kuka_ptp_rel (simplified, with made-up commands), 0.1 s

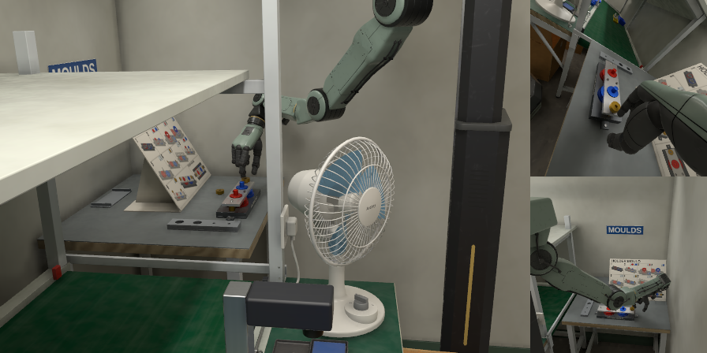R joints 37 41 51 37 -104 -107, 611 -250 872, 2 2 -100, 25 97 3, 24, tips 19 28 148, 19 91 151, 8 52 89, -13 48 79. Torso joints 697. Base. Camera -59 1437 1371, 33 -90 -27, -94 -33 -3

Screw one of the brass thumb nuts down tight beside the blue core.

PTP_REL {A1 -0.56, A2 1.82, A3 -3.56, A4 -0.31, A5 1.56, A6 -0.49}
GRIP(18.3)
SET_index({index_x 0.2, index_y -1.9, index_z -0.4})
SET_base({forward -0.2, left 0.0, turn_left -0.06})
